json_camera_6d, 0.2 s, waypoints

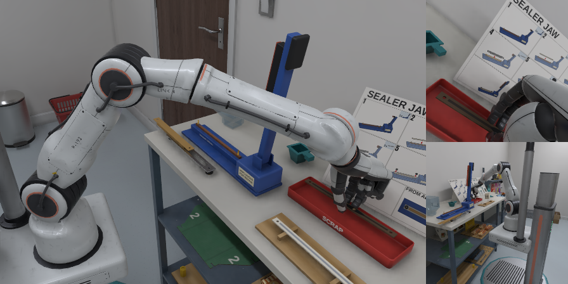R 335 152 929, 4 85 52, 82 -33 48, 11, tips 22 51 176, 33 82 178, 9 84 178, -15 61 80, -31 60 73. Base. Camera 670, 1 -86 -52
{"arm": {"position": [0.335, 0.152, 0.929], "rotation": [-0.575, -0.404, 0.711, 0.817, -0.327, 0.475], "gripper": 0.011, "thumb": [0.022, 0.051, 0.176], "index": [0.033, 0.082, 0.178], "middle": [0.009, 0.084, 0.178], "ring": [-0.015, 0.061, 0.080], "little": [-0.031, 0.060, 0.073]}, "base": [0.000, 0.000, 0.000]}

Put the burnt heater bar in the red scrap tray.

{"arm": {"position": [0.338, 0.160, 0.935], "rotation": [-0.575, -0.404, 0.711, 0.817, -0.327, 0.475], "gripper": 0.000, "thumb": [0.024, 0.063, 0.172], "index": [0.032, 0.075, 0.176], "middle": [0.008, 0.080, 0.176], "ring": [-0.014, 0.061, 0.079], "little": [-0.030, 0.060, 0.073]}, "base": [0.000, 0.000, 0.000]}
